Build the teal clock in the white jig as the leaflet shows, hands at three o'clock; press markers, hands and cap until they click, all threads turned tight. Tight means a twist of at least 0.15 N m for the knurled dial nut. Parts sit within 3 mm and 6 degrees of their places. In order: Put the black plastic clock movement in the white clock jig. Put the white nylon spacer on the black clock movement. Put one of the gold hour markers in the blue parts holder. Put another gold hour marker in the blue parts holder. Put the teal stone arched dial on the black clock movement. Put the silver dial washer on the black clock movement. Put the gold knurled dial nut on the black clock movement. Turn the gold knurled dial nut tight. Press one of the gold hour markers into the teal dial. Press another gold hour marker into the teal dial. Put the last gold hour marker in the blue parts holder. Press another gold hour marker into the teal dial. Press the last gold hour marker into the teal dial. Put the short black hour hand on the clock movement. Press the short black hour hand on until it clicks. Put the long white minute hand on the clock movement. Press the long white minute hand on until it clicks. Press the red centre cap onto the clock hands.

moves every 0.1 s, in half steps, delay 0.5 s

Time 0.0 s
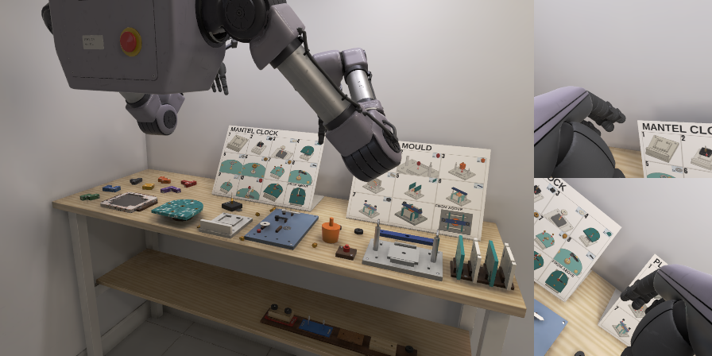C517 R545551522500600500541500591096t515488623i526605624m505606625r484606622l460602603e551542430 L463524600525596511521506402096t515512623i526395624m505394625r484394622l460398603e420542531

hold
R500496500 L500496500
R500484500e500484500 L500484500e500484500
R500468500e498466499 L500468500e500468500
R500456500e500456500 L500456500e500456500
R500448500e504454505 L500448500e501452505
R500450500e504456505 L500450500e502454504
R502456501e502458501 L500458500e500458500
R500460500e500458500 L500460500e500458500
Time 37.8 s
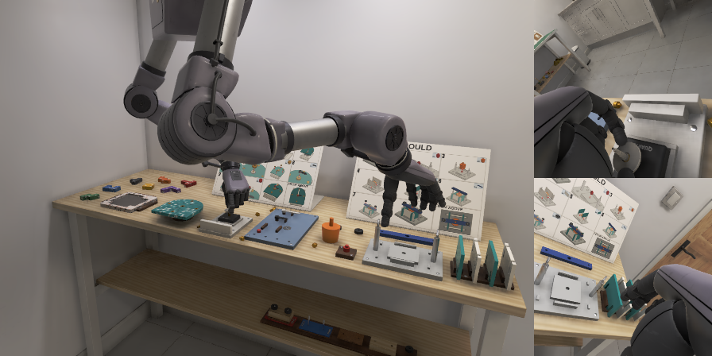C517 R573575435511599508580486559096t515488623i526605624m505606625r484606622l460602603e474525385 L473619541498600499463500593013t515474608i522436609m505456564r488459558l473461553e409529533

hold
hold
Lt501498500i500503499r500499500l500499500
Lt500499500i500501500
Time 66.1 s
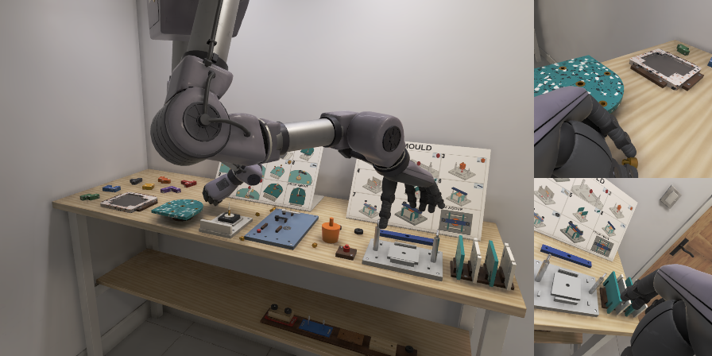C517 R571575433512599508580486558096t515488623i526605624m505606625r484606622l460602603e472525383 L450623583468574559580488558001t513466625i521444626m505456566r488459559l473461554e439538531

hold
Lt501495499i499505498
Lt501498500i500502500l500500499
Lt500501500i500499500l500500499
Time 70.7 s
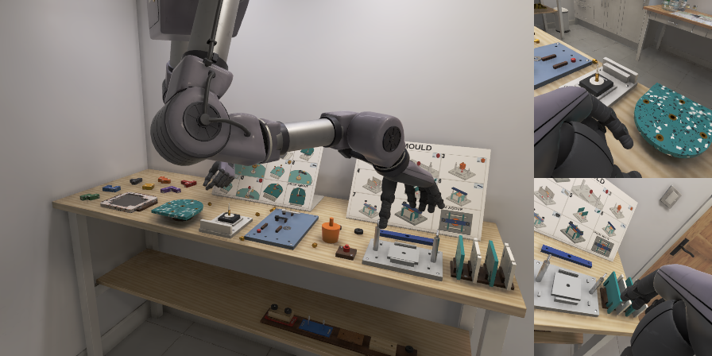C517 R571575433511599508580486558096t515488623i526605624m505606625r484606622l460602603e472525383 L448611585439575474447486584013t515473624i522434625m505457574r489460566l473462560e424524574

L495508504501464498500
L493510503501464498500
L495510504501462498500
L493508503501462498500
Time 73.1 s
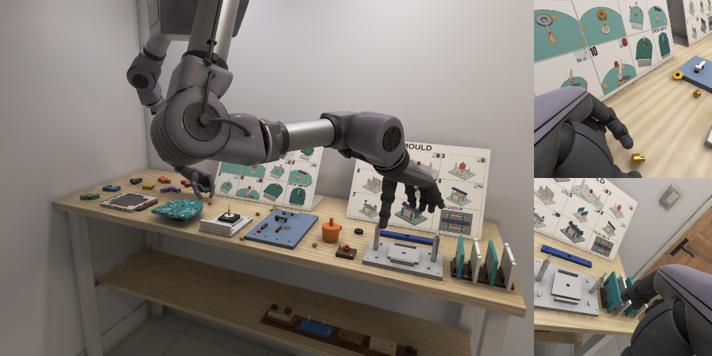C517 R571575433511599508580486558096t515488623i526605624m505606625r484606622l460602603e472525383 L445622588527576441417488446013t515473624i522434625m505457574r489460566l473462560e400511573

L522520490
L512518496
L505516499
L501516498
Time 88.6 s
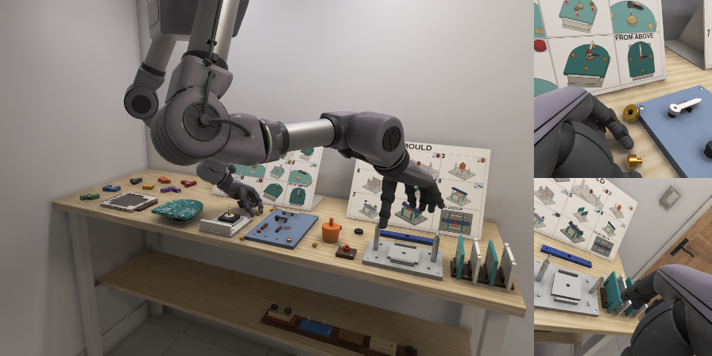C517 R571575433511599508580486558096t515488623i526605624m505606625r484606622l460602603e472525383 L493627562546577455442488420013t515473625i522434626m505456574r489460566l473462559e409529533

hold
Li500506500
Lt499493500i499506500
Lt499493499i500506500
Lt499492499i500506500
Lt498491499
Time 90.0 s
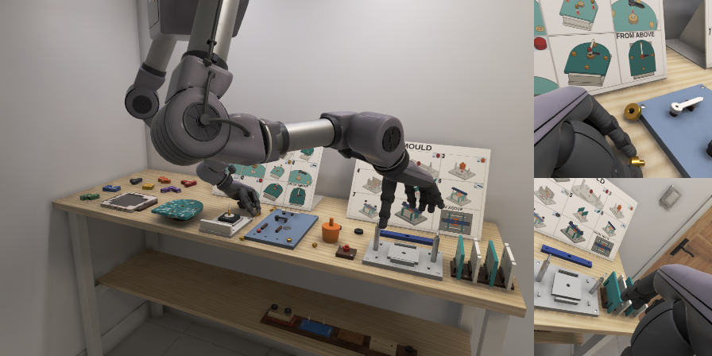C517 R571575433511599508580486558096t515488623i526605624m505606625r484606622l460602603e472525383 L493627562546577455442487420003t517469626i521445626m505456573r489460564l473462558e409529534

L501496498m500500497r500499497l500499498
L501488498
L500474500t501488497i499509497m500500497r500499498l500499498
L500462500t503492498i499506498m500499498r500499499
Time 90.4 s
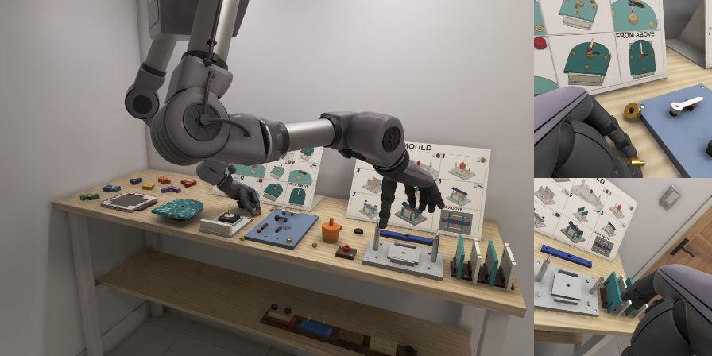C517 R571575433511599508580486558096t515488623i526605624m505606625r484606622l460602603e472525383 L493627562546577455442487420003t517468625i521445626m505456568r489460560l473462555e409529534

L500452500m500500501r500499501
L501448498i499507497r500500502l500500501
L501452498t503493498m500501503l500500502
L500464500t500496499i500503499m500500502r500501502
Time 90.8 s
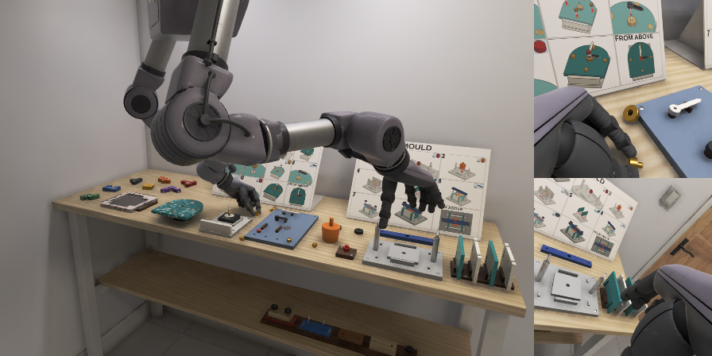C517 R571575433511599508580486558096t515488623i526605624m505606625r484606622l460602603e472525383 L493625562546577455442488420001t513467625i521445626m505456565r488459558l473461553e408529532

L500482500t500496499i500503499m500500501r500500501
Lt499500501i500500501m500500507r500501507l500501506
Lt499498501i500501501
L500500500t500497501l500501504
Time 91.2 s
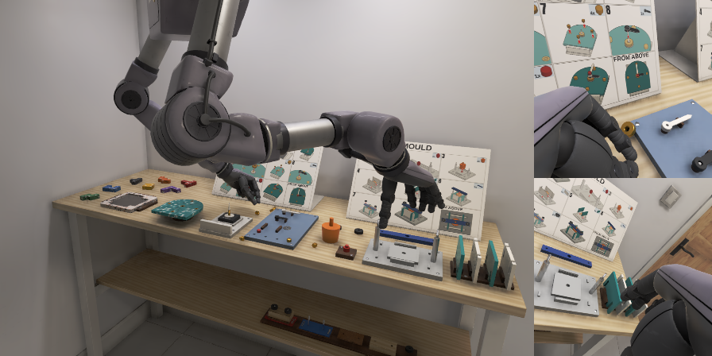C517 R571575433511599508580486558096t515488623i526605624m505606625r484606622l460602603e472525383 L493614562545577455442488420000t516461624i521450624m505456566r488458559l473461553e402525530

Lt500498499
Lt501493497i500508497m500500499r500500499l500500499 B500494493
Lt501491496i499510496m500500497r500500497l500500497 B500500500
Lt501490497i499510496
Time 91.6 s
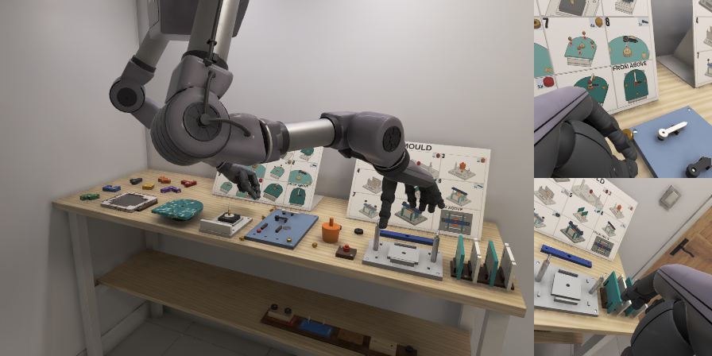C517 R571575433511599508580486558096t515488623i526605624m505606625r484606622l460602603e472525383 L493612562546577455442488420000t515461625i521449626m505457572r489460565l473462558e401524530

Lm500500497r500500497
Lm500500497r500500497l500500498
Li500508497m500500497l500500498
Lm500500497r500500497l500500498
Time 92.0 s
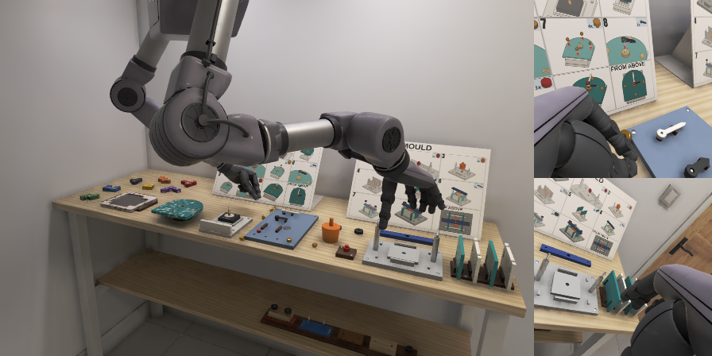C517 R572575431512599508581486558096t515488623i526605624m505606625r484606622l460602603e472525382 L495612560546577455441488420000t515460624i521451625m505456573r489460565l473462558e401524529

Lt501492497m500500497r500499497l500499498
Lt501493497m500500497l500499498
Li499508497m500500497r500499497l500499498
Lm500500497l500499498
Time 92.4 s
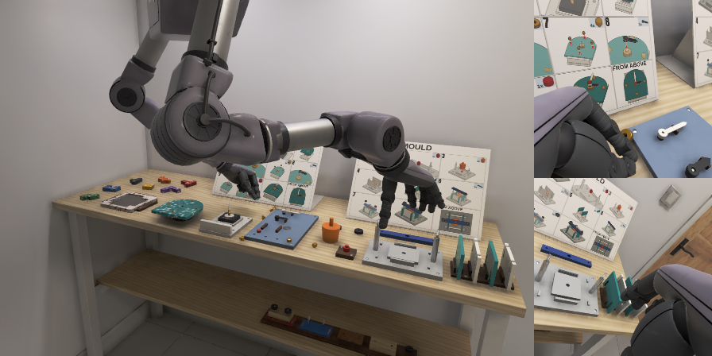C517 R571575433511599508580486558096t515488623i526605624m505606625r484606622l460602603e472525383 L493612562546577455442488420000t514458624i521450625m505456569r489460561l473462555e401524530

Lm500499498r500499498l500499498
Lt502493497i500506497r500499499
Lm500499499r500499499l500499499
Lt501493497
hold
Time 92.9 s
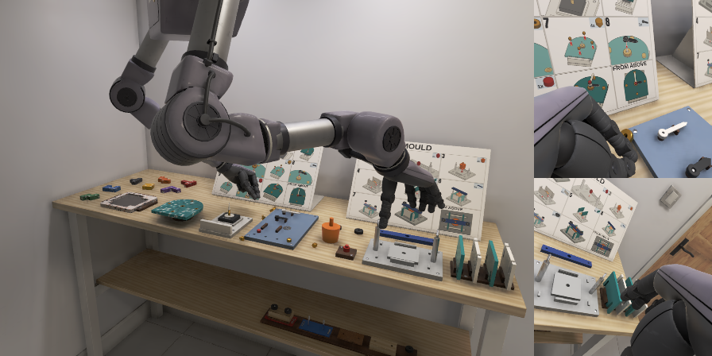C517 R571575433511599508580486558096t515488623i526605624m505606625r484606622l460602603e472525383 L493612562546577455442488420000t513459624i521451625m505456564r488458557l472461552e401524530

L500500500500502500500t501495498i500505498
L501502498501508498500t501503499i500497500m500501504r500501504l500501503
L503502499504518498500t500512501i501487502m500501509r500503507l500501505
L504502500505526496500t500516501i501482502m500499508r500501506l501502507
L505500499508530495500t500513501i501486501m500500506r500501506l500501505
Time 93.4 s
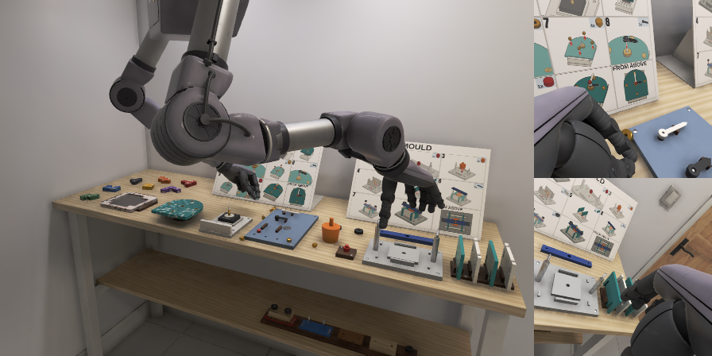C517 R571575433511599508580486558096t515488623i526605624m505606625r484606622l460602603e472525383 L493612562546577455442488420000t513458623i521450625m505455563r488457556l472460551e401524530

L507502497509534493500m500501504r500500505l500501504
L507502497506536494500t501501500m500501503l500501502
L507502500506538494500i500500499
L507502500508538495500
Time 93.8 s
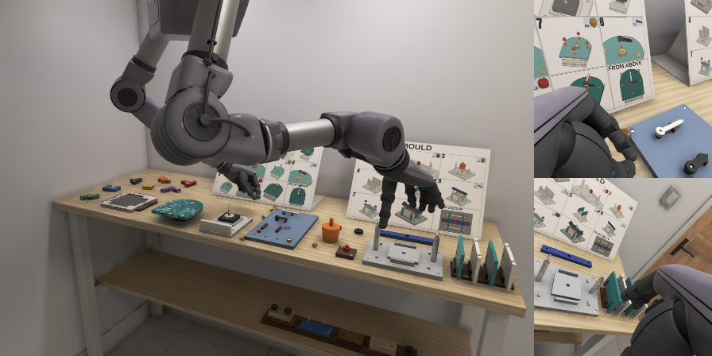C517 R571575433511599508580486558096t515488623i526605624m505606625r484606622l460602603e472525383 L494612562543577453435490425000t514465623i521443626m505456569r489459561l472461554e401524535

L507502497508536495500i500501500
L507502497506536494500
L507502497506536494500t501499500
L507502497509536493500t501499501i500501500
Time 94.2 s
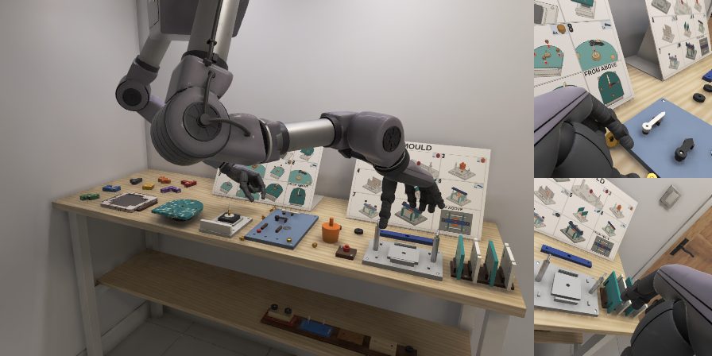C517 R571575433511599508580486558096t515488623i526605624m505606625r484606622l460602603e472525383 L495613561533578447418497443015t514474624i522433626m505457574r489460566l473462559e402524545

L505504496508536495500
L507504497506538494500
L507502497506538494500t500499500
L508502495509536493500
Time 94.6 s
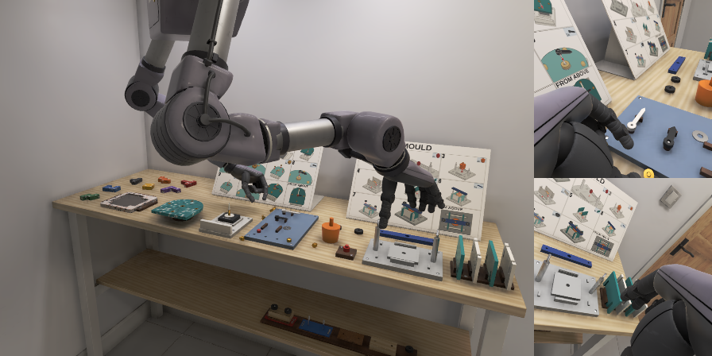C517 R571575433511599508580486558096t515488623i526605624m505606625r484606622l460602603e472525383 L496613560522580444405504468014t514474624i522434626m505456574r489460566l473463559e407525552

L508502495509536493500
L508502495508536495500
L507502497508538495500
L506504494508536495500
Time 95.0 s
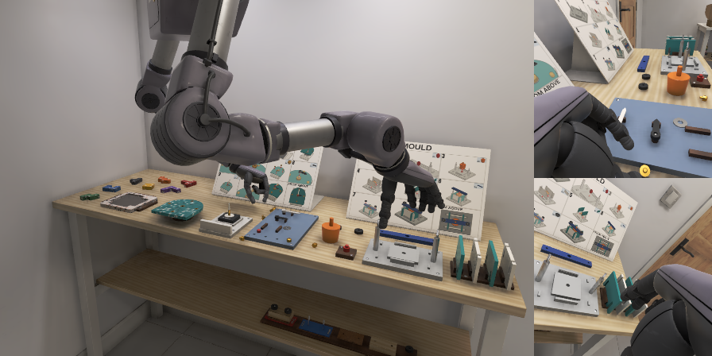C517 R571575433511599508580486558096t515488623i526605624m505606625r484606622l460602603e472525383 L496614559511583445401509495012t515473625i522435626m505456574r489460566l473463559e413527556

L506504494508536495500
L506502494508536495500
L508502495508536495500
L506502494508536495500
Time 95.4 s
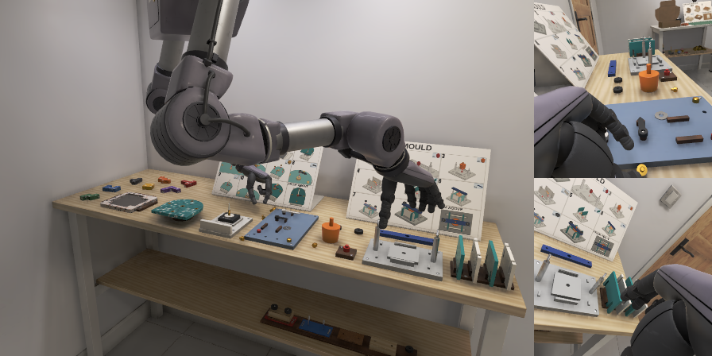C517 R571575433511599508580486558096t515488623i526605624m505606625r484606622l460602603e472525383 L498615558498586449404514526012t515472624i522435626m505456574r489460566l473463559e421530558

L506502494508536495500
L506502494508536495500
L509502493509536493500
L506504494508536495500
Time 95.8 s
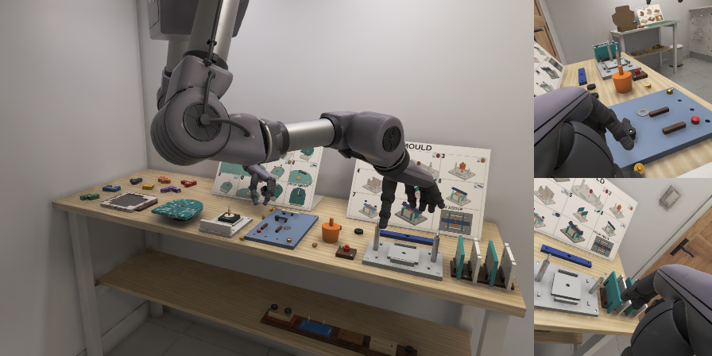C517 R571575433511599508580486558096t515488623i526605624m505606625r484606622l460602603e472525383 L498616557490589455414515548012t515472624i522435626m505456574r489460566l473463559e429532557

L504504493508538495500
L506502494508536495500
L506502494508536495500
L506502494509536493500
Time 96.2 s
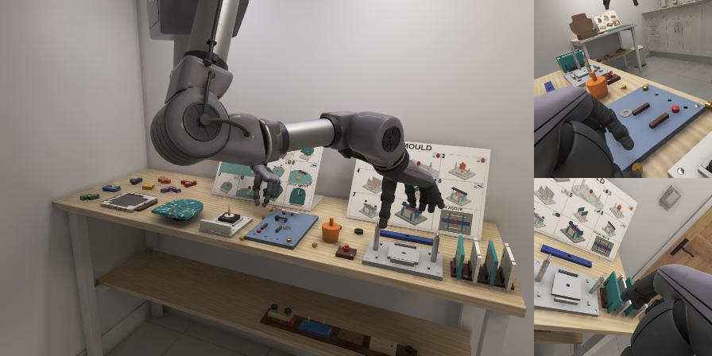C517 R571575433512599508580486558096t515488623i526605624m505606625r484606622l460602603e472525383 L500616556483592465433515573012t515472624i522435626m505456574r489460566l473463559e437534555

L504504493509536493500
L502504492508536495500
L504504493508536495500
L506506494508536495500
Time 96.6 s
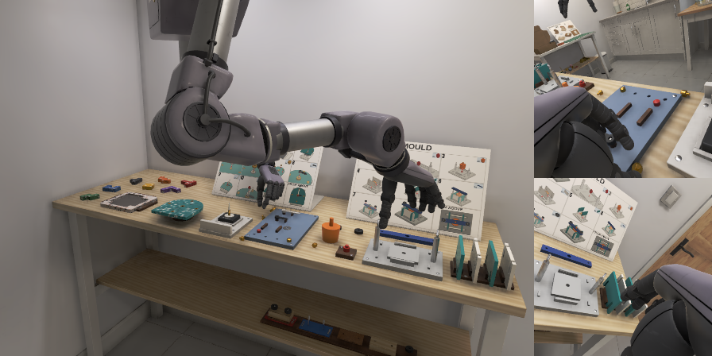C517 R571575433511599508580486558096t515488623i526605624m505606625r484606622l460602603e472525383 L500617556479594474453513587012t515472624i522435626m505456574r489460566l473463559e445536552

L504508493508536495500
L504508493508536495500
L504510493508534495500
L504510493508530495500
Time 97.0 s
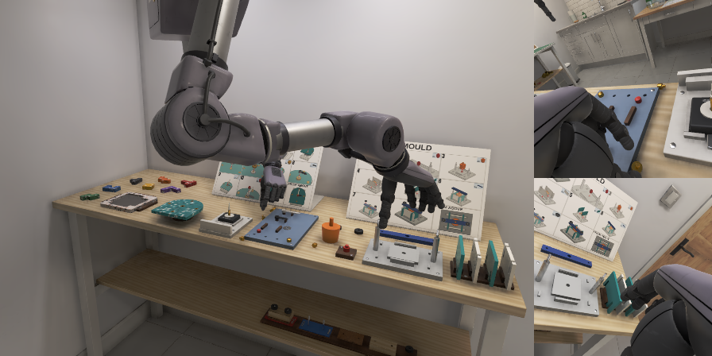C517 R571575433511599508580486558096t515488623i526605624m505606625r484606622l460602603e472525383 L501618555478597486479510597012t515472624i522435626m505456574r489460566l473463559e452537547

L503506495507522497500
L501504498504514498500
hold
L500500500500502500500
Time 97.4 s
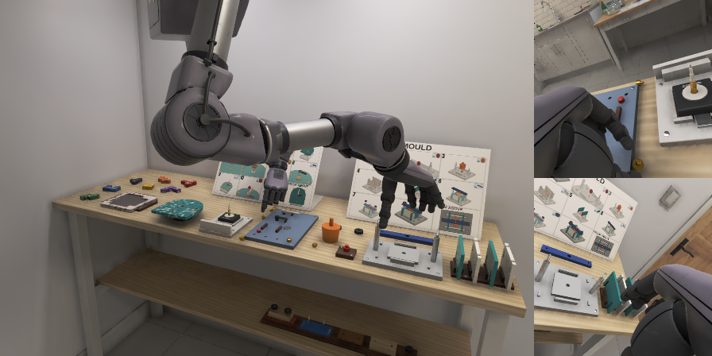C517 R571575433511599508580486558096t515488623i526605624m505606625r484606622l460602603e472525383 L502620554480598496506505600012t515472624i522435626m505456574r489460566l473463559e458537541

hold
hold
L496510495502500501500
L493520491
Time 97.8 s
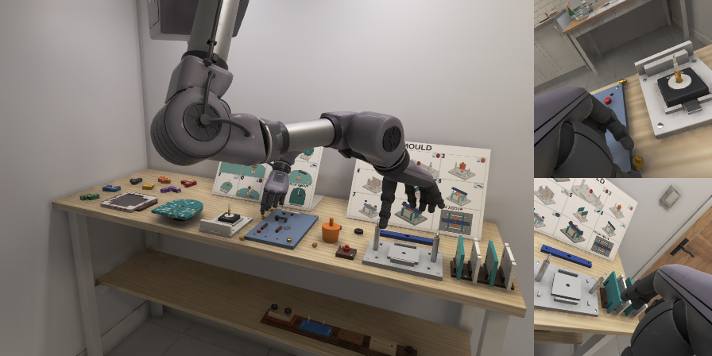C517 R571575433511599508580486558096t515488623i526605624m505606625r484606622l460602603e472525383 L503621553482598503520501598012t515472624i522435626m505456574r489460566l473463559e460537538

L493520491
L498516496
L499514497
L501512498
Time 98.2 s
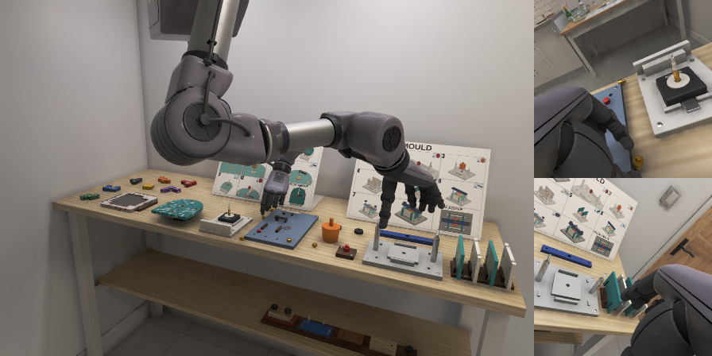C517 R571575433511599508580486558096t515488623i526605624m505606625r484606622l460602603e472525383 L503621553482598503521501598012t515472624i522435626m505456574r489460566l473463559e461537538

L500508500
hold
hold
Lt500499500i500503500
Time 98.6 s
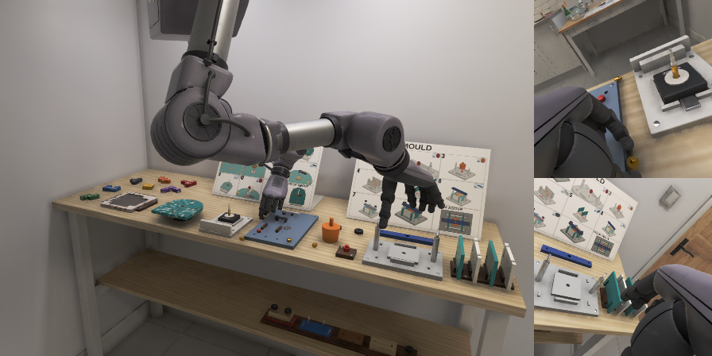C517 R571575433511599508580486558096t515488623i526605624m505606625r484606622l460602603e472525383 L501625552482598503521501598012t515472624i522435626m505456574r489460566l473463559e462537537

Lt499496500i499506500
Li499506500
Lt499495500i499507500
Lt500495500i499507500
Lt500495500i499507500
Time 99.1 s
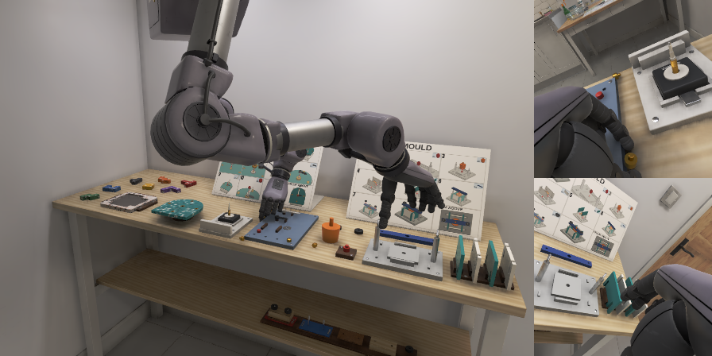C517 R571575433511599508580486558096t515488623i526605624m505606625r484606622l460602603e472525383 L502627552482598503521500598011t515471624i522435626m505456574r489460566l473463559e463537538

Lt500497499i499505498
Lt500493497i499508496m500500498r500500498l500500498
Lm500500497r500500497
Lt501490498i499508498m500500497l500500497
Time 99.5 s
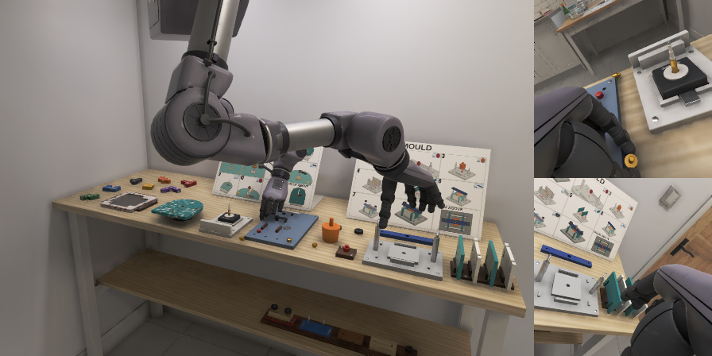C517 R571575433511599508580486558096t515488623i526605624m505606625r484606622l460602603e472525383 L502626552482598504521500598005t515469625i521442627m505456574r489460566l473463559e463537538

Lm500500497r500500497
hold
Li499509497m500500497r500500497l500499498
L499500497
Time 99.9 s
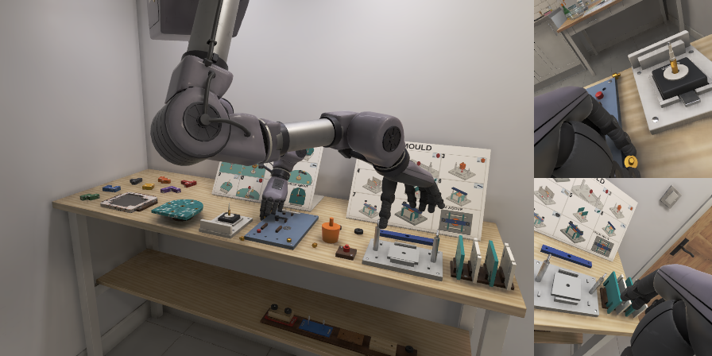C517 R571575433511599508580486558096t515488623i526605624m505606625r484606622l460602603e472525383 L501627552482598504521500598003t514469624i521445626m505456572r489460565l473463558e463537538

L499492497m500500497r500499498l500499498
L498480499500500500500
L497472505503498502500t502493498i500507497m500500499
L490470508509494505500m500500501
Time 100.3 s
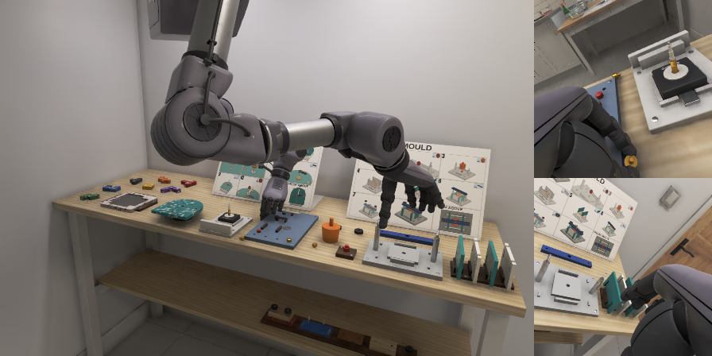C517 R571575433511599508580486558096t515488623i526605624m505606625r484606622l460602603e472525383 L501626552482598504521500598003t514468625i521444627m505456569r489460562l473462556e463537538

L483480513516488512500
L477492519521482515500l500500501
L475498522525480517500
L473500526526480518500
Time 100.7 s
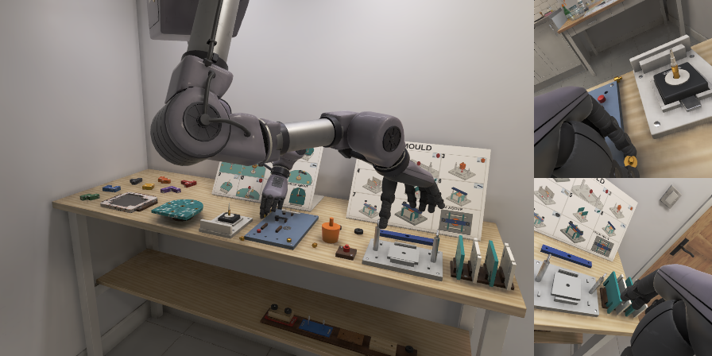C517 R571575433511599508580486558096t515488623i526605624m505606625r484606622l460602603e472525383 L501622552481598505519499598003t514468625i521444627m505456567r488459560l473461554e460538537

L474500524527480516500
L474500524528480515500
L475500522528480515500
L475500522527480514500
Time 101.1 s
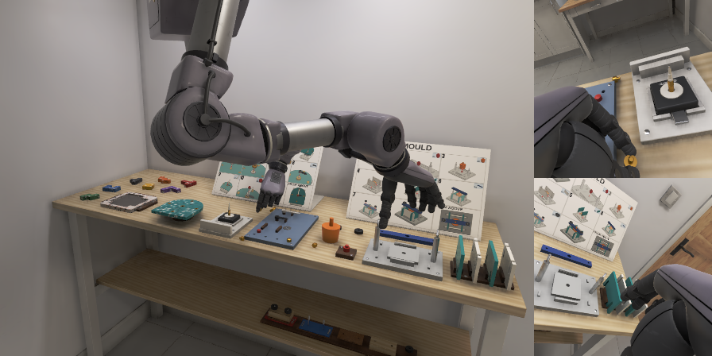C517 R571575433511599508580486558096t515488623i526605624m505606625r484606622l460602603e472525383 L496620556471594516509486599003t514467625i521444626m505456568r488459560l473461555e456538535

L475500522528480512500
L475498522529480510500
L477498523530480509500
L477500523530480509500
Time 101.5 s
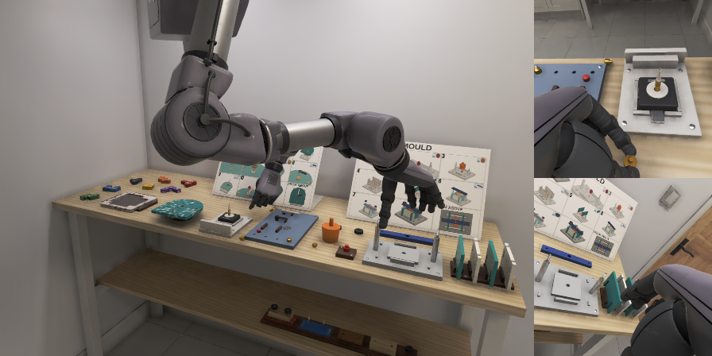C517 R571575433511599508580486558096t515488623i526605624m505606625r484606622l460602603e472525383 L490620562456585529497467594003t514467625i521444626m505456568r488459560l473461555e453538534

L478500522530480509500
L478500522531480507500
L478500522532482505500
L479500523533482503500
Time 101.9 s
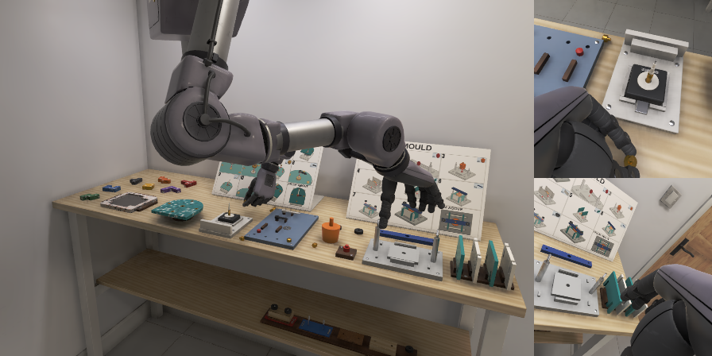C517 R571575433511599508580486558096t515488623i526605624m505606625r484606622l460602603e472525383 L484619567445574538486447584003t514467625i521444626m505456568r488459560l473461555e450539532

L482500522533482503500
L482500522531482502500
L483500520531482500500
L485500521533482499500
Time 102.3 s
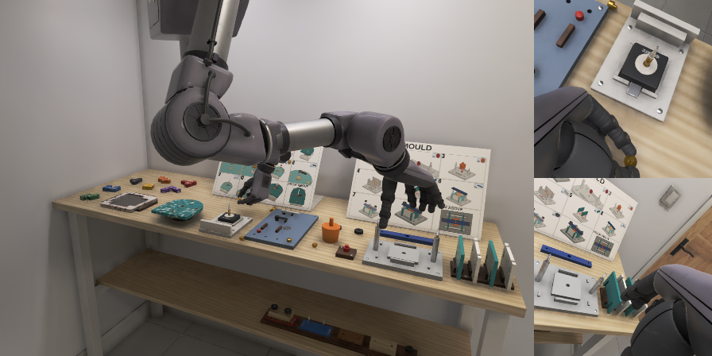C517 R571575433511599508580486558096t515488623i526605624m505606625r484606622l460602603e472525383 L479618572435561544478429567003t514467625i521444626m505456568r488459560l473461555e447539531

L486498520534484497500
L488498521533484496500
L488500521532484494500
L489500522533486492500
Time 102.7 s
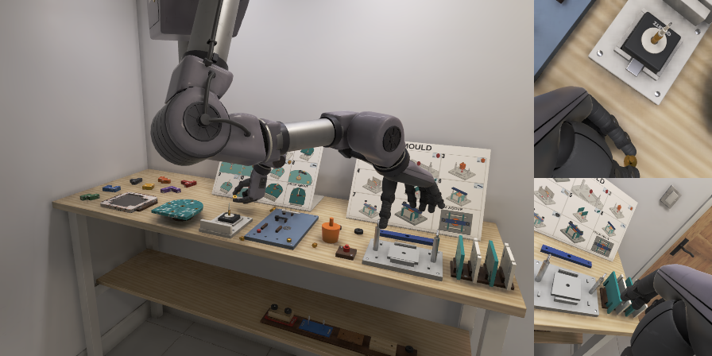C517 R571575433511599508580486558096t515488623i526605624m505606625r484606622l460602603e472525383 L475618577427549547471415544003t514467625i521444626m505456568r488459560l473461555e445539530

L490500517533488492500
L492500516532488489500
L494502517532488489500
L496504519533488487500
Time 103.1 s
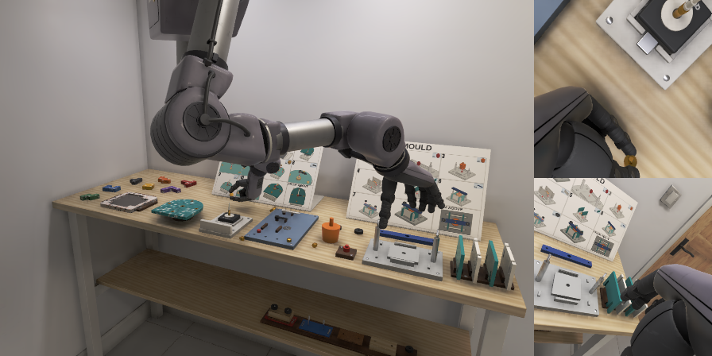C517 R571575433511599508580486558096t515488623i526605624m505606625r484606622l460602603e472525383 L472617582422540549465408518003t514467625i521444626m505456568r488459560l473461555e443538529

L500502516533490485500
L499498513532492482500i499509497
L502496513530492481500
L504494512530494478500t502492498
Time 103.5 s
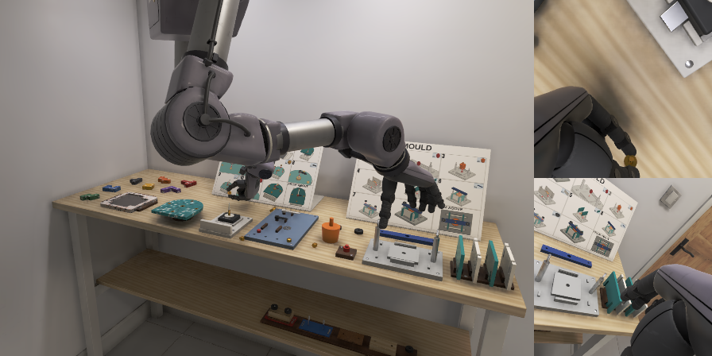C517 R571575433511599508580486558096t515488623i526605624m505606625r484606622l460602603e472525383 L470617586420533550457410492003t514467625i521444626m505456568r488459560l473461555e441538527

L507494511528496477500l500500499
L508494507528496477500i499509497m500500499
L510492506527498474500
L512494503525500473500r500500499
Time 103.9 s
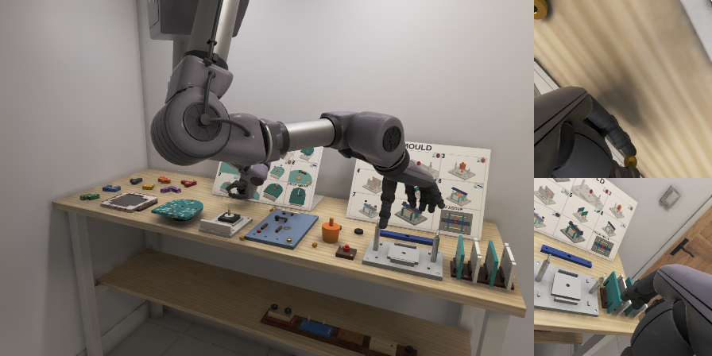C517 R571575433511599508580486558096t515488623i526605624m505606625r484606622l460602603e472525383 L470617589420532551448421468003t514468625i521444626m505456568r488459560l473461555e439538526

L516496500522502471500
L518496497521502468500
L517496494519504469500
L521498489517506468500
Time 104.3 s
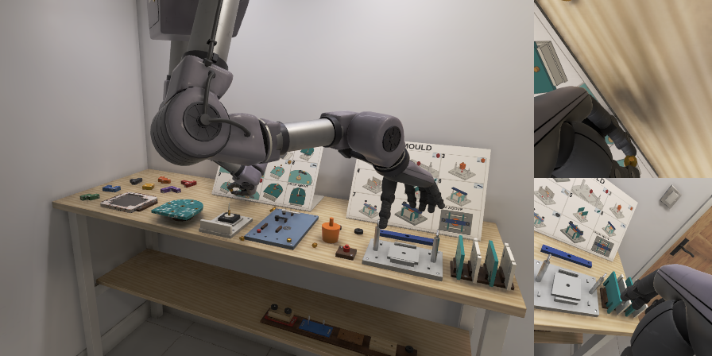C517 R571575433511599508580486558096t515488623i526605624m505606625r484606622l460602603e472525383 L472616591424535556437440451003t515468625i521444626m505456567r488459560l473461554e435537524

L524502484513508466500
L524504479510508464500
L524504475506510464500
L524506468503512464500
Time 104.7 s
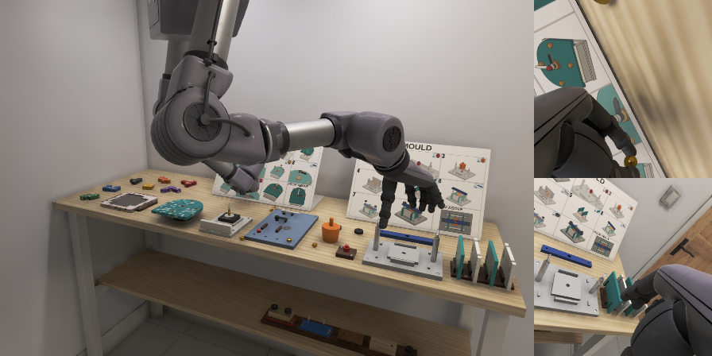C517 R571575433511599508580486558096t515488623i526605624m505606625r484606622l460602603e472525383 L476615591434541563425464444003t515468625i521444626m505456567r488459559l473461554e431536522

L524510463500514465500
L522514455496514465500
L518516450490514466500
L517518445486514468500
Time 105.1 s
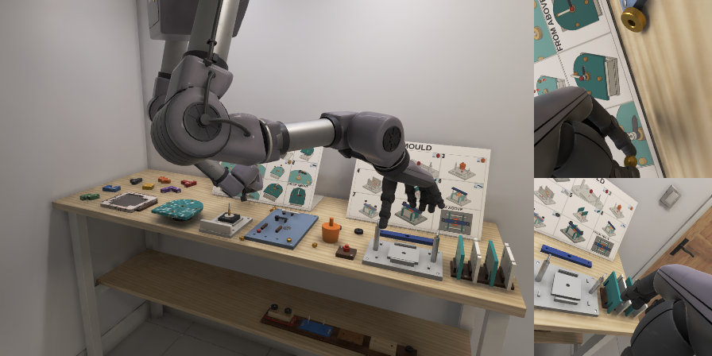C517 R571575433511599508580486558096t515488623i526605624m505606625r484606622l460602603e472525383 L482616587450551570416489447003t515468625i521444626m505456567r488459559l473461554e428535520

L513520447486514473500
L507520453486512477500
L503518467488508486500
L502516480492504490500
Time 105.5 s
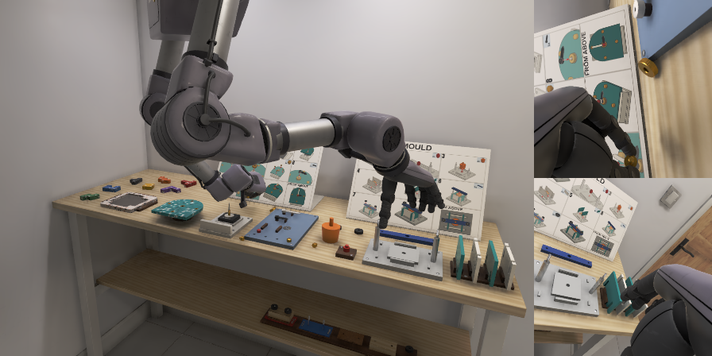C517 R571575433511599508580486558096t515488623i526605624m505606625r484606622l460602603e472525383 L488619577471563572411510456003t515468625i521444626m505456567r488459559l473461554e423534518

L502516489
L500516496
hold
L502502501t502493499i499508498r500500501
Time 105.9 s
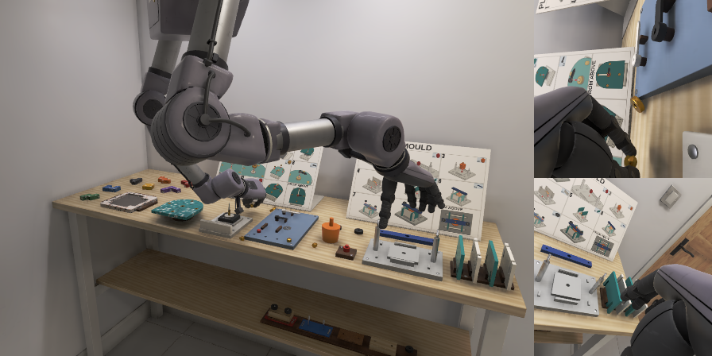C517 R571575433511599508580486558096t515488623i526605624m505606625r484606622l460602603e472525383 L490623567488573567410521461003t515468625i521444626m505456567r488459559l473461554e420533517

Lm500500501
Li499508497l500500501
Lt502495499i499506498
Lt501498499i500502499l500500501
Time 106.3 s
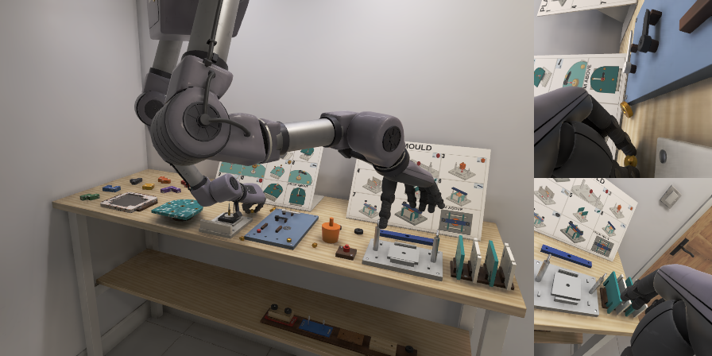C517 R571575433511599508580486558096t515488623i526605624m505606625r484606622l460602603e472525383 L491626566490575566410522462003t514467625i521444626m505456567r488459559l473461554e422533518

Lt500500499i500499500m500500499l500500499
Lt500501500l500500499
Li500499500
Lt500502501
